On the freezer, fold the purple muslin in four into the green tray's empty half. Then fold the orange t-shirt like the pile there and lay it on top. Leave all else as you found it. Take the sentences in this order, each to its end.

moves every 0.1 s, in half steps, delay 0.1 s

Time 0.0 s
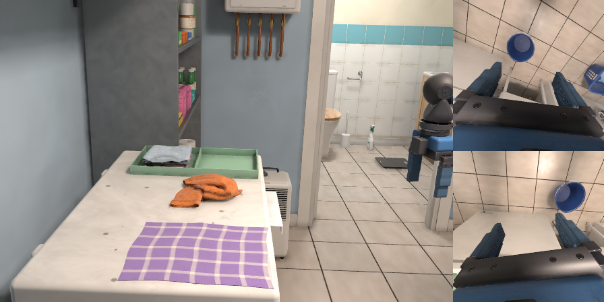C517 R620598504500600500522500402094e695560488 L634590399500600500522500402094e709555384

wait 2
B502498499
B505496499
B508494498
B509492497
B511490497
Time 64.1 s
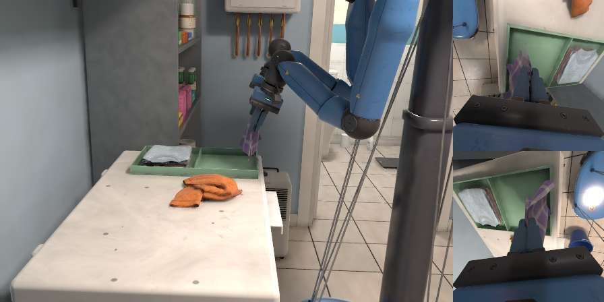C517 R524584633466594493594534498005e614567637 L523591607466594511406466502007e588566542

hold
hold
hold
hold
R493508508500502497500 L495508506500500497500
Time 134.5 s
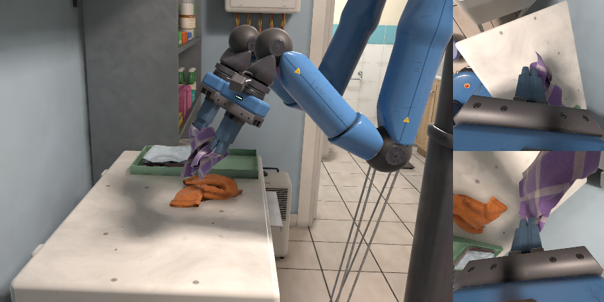C517 R484569516455589489447464423003e566557563 L496569473454588490426468559003e585567479

R490498496484532497500 L507498498494508498500
R489498498484532497500 L507500498494510498500
R487498499486532498500 L505500497493510499500
R487498499486532498500 L507500495493508499500
R487498499486534498500 L508500497494508498500
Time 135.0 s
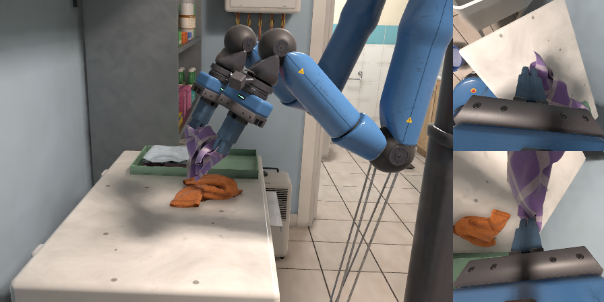C517 R481569514456589489427457447003e564556561 L497568473453588490431471566003e587567479

R487498499484534497500 L510502495497504497500
R486500498484534497500 L510504495498498499500
R484498500484536500500 L510504495
R483498498484536500500 L510502495497496497500
R483500498486534498500 L510502495
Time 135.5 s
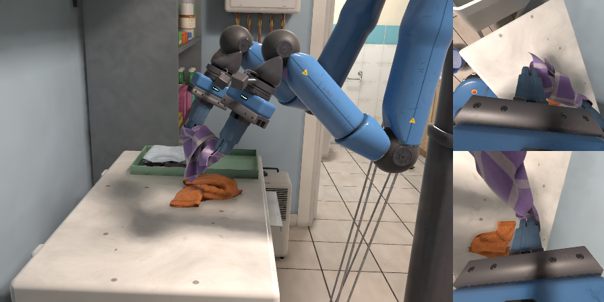C517 R478569512455589488414454478003e562555560 L498569473452587491432470567003e589567479

R484500500486534498500 L512504495498498496500
R484498500486536498500 L512504495500496497500
R482498500486536498500
R482498500486536498500 L511502494498496496500
R480498501487538499500 L514504493
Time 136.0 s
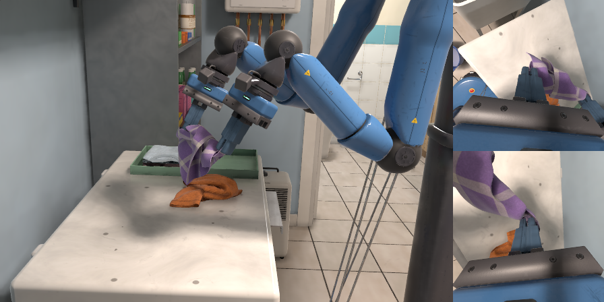C517 R476570509456589487410458511003e560553558 L499569474452587491431468564003e590567479

R477496502486538501500 L514504493497498495500
R479496503486536501500 L515504492497496495500
R482498508493524502500 L515504492
hold
hold
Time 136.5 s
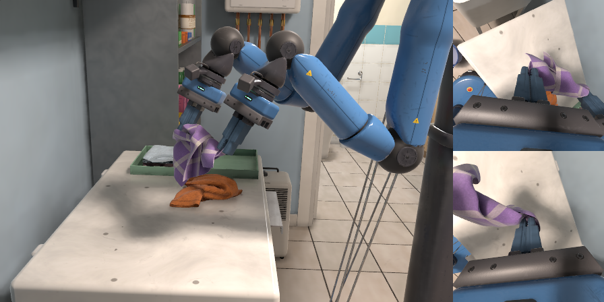C517 R475570507456589487413462532003e559552557 L500569474451587491430467563005e591567480

R485496514502508504500
hold
hold
R482496511496522502500 L514504491
R478496507489534501500 L516504490497498495500
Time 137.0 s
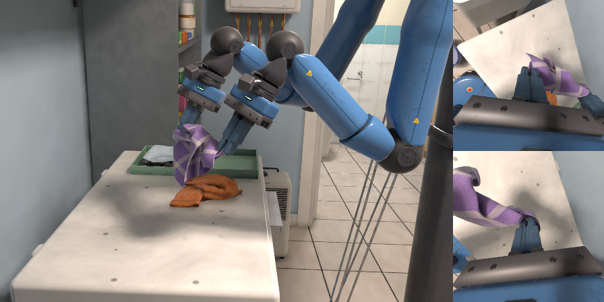C517 R474570507457589487414464536003e558551557 L500569474451587491430467563006e591567480

R473496506486538501500 L518506492
R480498499487534499500 L514502496498498496500
R485498502493524502500
L510504495
hold
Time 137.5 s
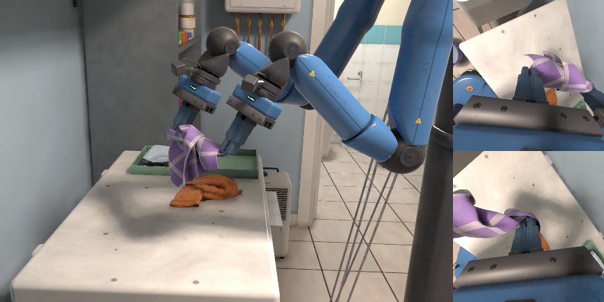C517 R472570506456589488423470557003e557550556 L501569474452587491429467562004e592568480

hold
hold
hold
hold
hold
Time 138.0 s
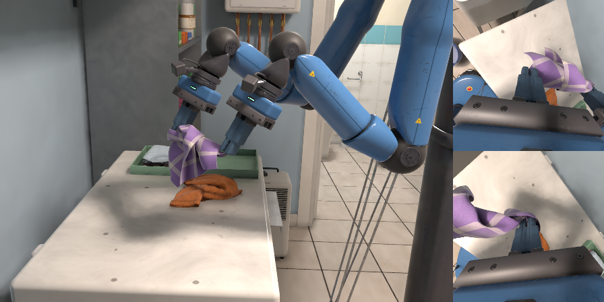C517 R472570506456589488424470557003e557550556 L501569474452587491429467562004e592568480

hold
hold
hold
hold
hold
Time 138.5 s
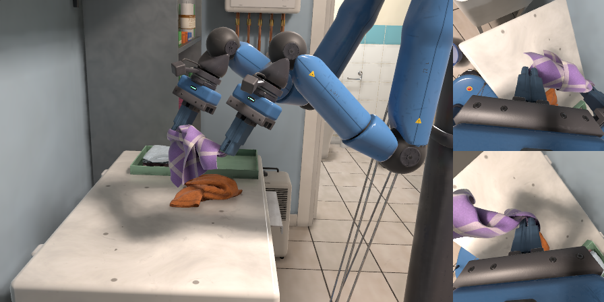C517 R472570506456589488424470557003e557550556 L501569474452587491429467562004e592568480

hold
hold
hold
hold
hold
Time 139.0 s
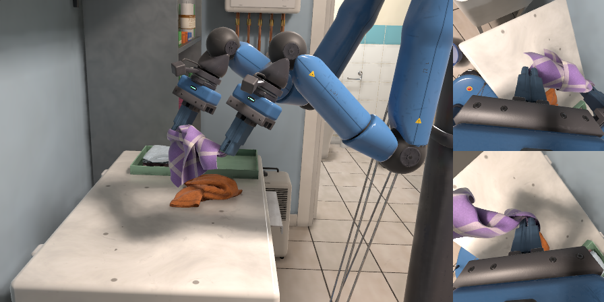C517 R472570506456589488424470557003e557550556 L501569474452587491429467562004e592568480

hold
hold
hold
hold
hold
hold
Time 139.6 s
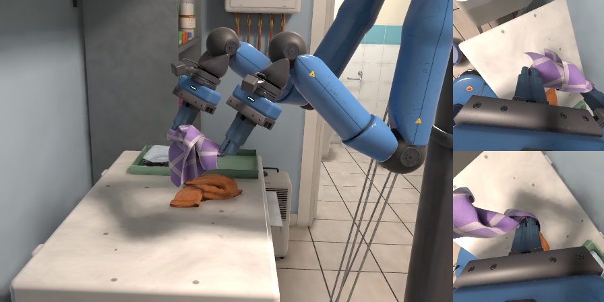C517 R472570506456589488424470557003e557550556 L501569474452587491429467562004e592568480

hold
R494496513509492505500 L508502494500494494500
R498494517515478507500 L508502494502488494500
R500496518518474507500 L507502495504486495500
R500496518518472507500 L505502497504486495500
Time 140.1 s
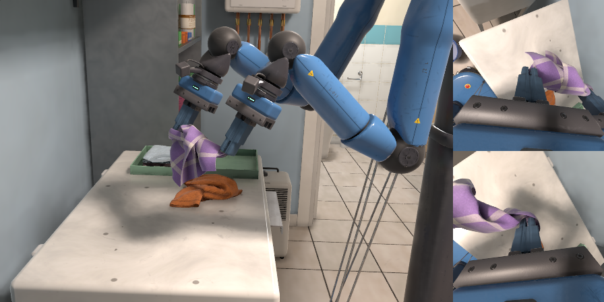C517 R473570507455589488417464543003e558551557 L501569473453588490425466556003e591568480

R501496517518472507500 L504502495504486495500
R502496515518472507500 L503500497505486497500
R504496514519470506500 L503500497504486498500
R507496514519470506500 L503500497504486498500
R507498514518468507500 L500500497506486500500
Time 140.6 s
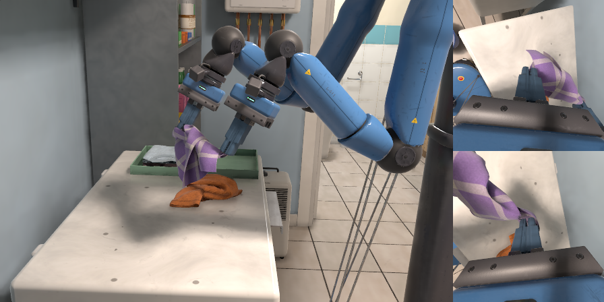C517 R474569510454588489411455512003e560553558 L501569473455589490418464545002e590567480

R508498512518468507500 L500500497506486500500
R508498512519468506500 L500500500506486500500
R509496511519468506500 L500498500506486500500
R508496509517468504500 L498498499506486500500
R508498509517470504500 L498500499506488500500
